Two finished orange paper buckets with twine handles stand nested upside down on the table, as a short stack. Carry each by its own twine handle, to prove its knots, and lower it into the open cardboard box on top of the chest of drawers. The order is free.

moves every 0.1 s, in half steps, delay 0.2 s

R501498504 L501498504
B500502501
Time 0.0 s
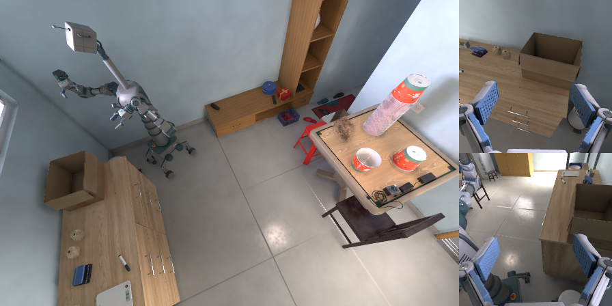C560 R160748542559534426421504439096e115803612 L279745454427536442438502579096e355796479

B499507505
L502496501 B497515509
B495523514
R515494494 B494530519
B493537523
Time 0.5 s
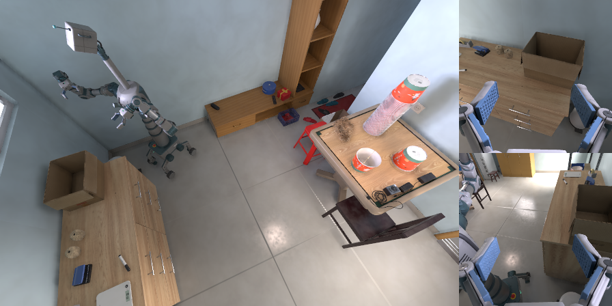C560 R164749539561533428423504437096e119803606 L285745453429537440436503577096e362796479

B492543527
B490548531
B489553534
B488558537
B487562540
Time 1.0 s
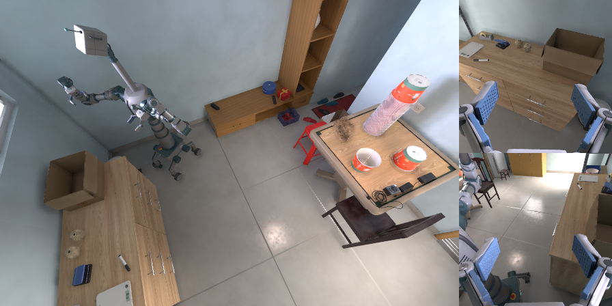C560 R196749516569534436431504428096e140802581 L327745446436536432428502569096e394797480

B485565542
B485567543
B485570545
B485571546
B484572546
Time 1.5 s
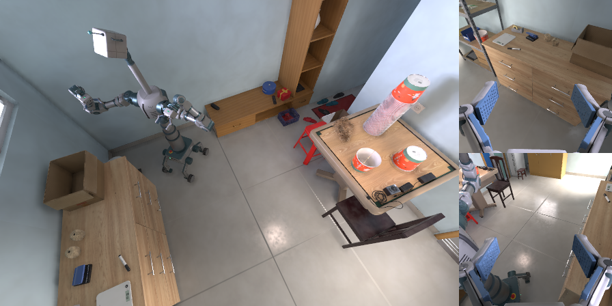C560 R241749494578534448443504418096e174803550 L382745446448536423417502556096e442796490

B484571545
B485569544
B485567544
B486564541
B487561539
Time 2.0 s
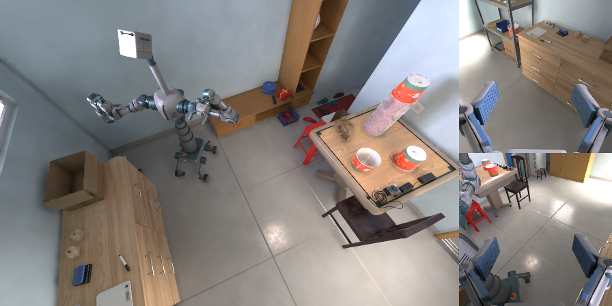C560 R292748478586534461458504409096e216803523 L438745454461536415409502542096e490795509

B488556536
B489551533
B490546530
B492540526
B494533521
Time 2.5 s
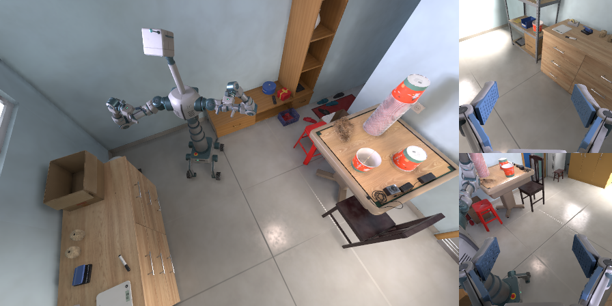C560 R331748473590534472469504405096e251803507 L479746467472536411405502530096e524795529

B495526516
B496519512
B498512508
hold
B503502504
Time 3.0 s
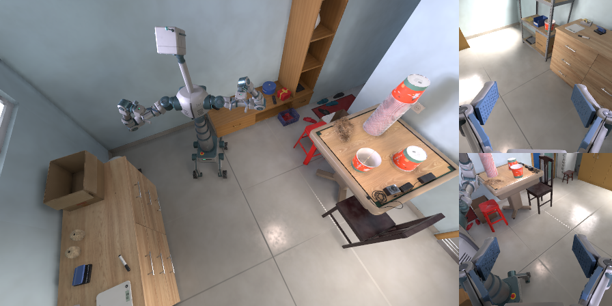C560 R346748472591534477474504404096e267803502 L494745474477536410403502526096e539794540

B508504509
B514508515
B519512521
B525516527
B530519532
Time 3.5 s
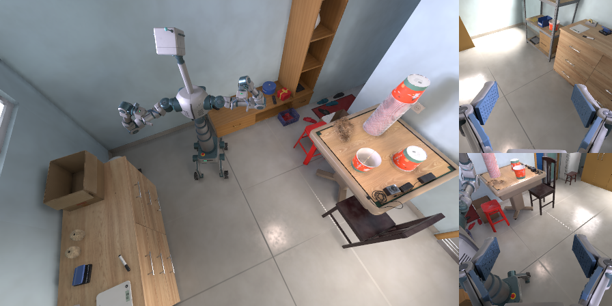C560 R352749463592533482479504402096e273803490 L500745472482536409402503520096e542796540

B534522538
B538525543
B543527548
B547529552
B550532557
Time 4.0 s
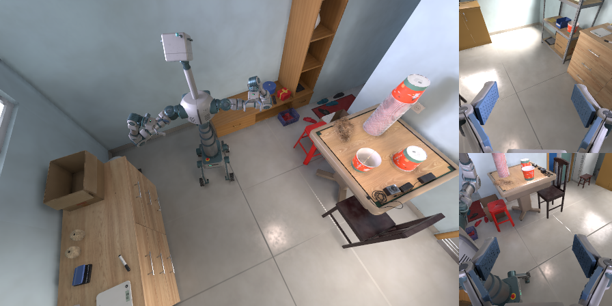C560 R382749438594534496495504400096e298803454 L527745470496536407400502505096e557796543

B553535560
B555537563
B557539566
B559540567
B560540569
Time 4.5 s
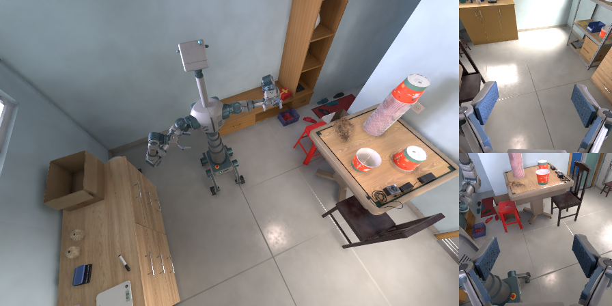C560 R426749412593533516516504401096e344803407 L561745474516536408401502484096e576796552

B561541570
B562542571
B561541569
B561541570
B560540569
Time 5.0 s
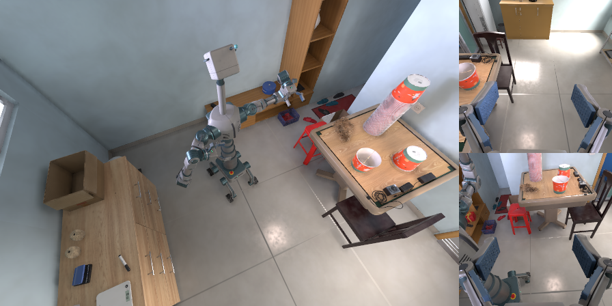C560 R493749392584534542543504410096e409803367 L605745490541536416410502457096e596796568

B557539566
B556538564
B553535561
B551533558
B548531554
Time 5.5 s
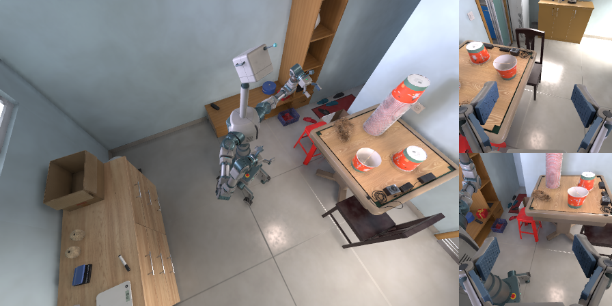C560 R547749392573534559562504421096e477803347 L635745511558536427421502438096e609796587

B544528549
B540526545
B536523541
B530520535
B526516529
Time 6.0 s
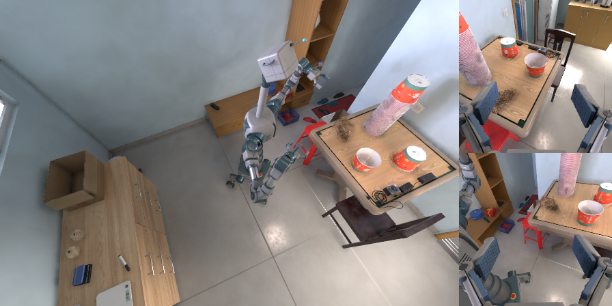C560 R594749401560534572576504435096e530803343 L657745535571536440435502424096e617795603

B521513523
B516509518
B510506512
B505503505
hold
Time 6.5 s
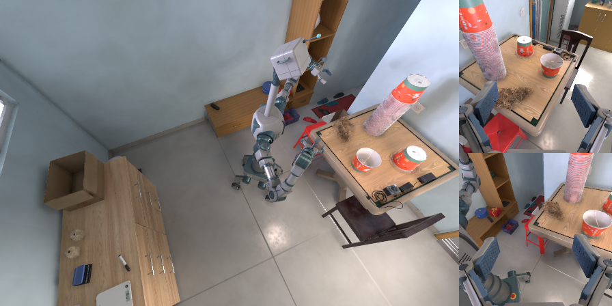C560 R609749406555534576580504440096e553803344 L663746544575536445440502420096e618795611

hold
hold
hold
hold
hold
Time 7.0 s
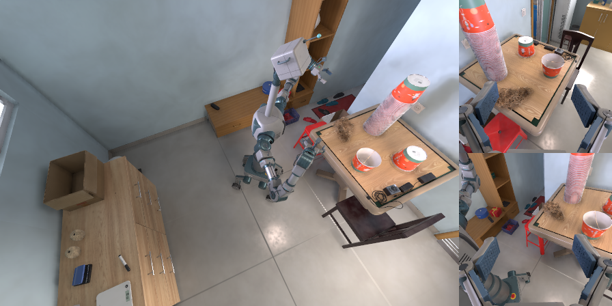C560 R609749405555534576580504440096e554803344 L663745544575536445440502420096e619795611

hold
hold
hold
B501499501
B505497506
B512493513
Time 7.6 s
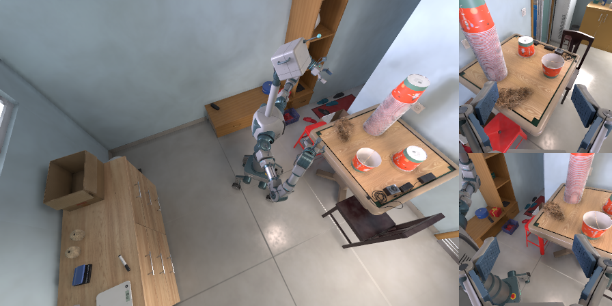C560 R610748406555534576580504440096e554803344 L663745544575536445441502420096e619795610

B519489521
B526485530
B532481538
B538478544
B545475550
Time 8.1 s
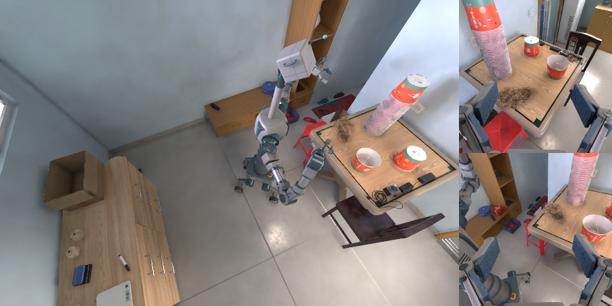C560 R627748401547534582586504449096e574803335 L665745545581536453449502414096e615795607

B550473555
B554471561
B557470565
B560469568
B562468569
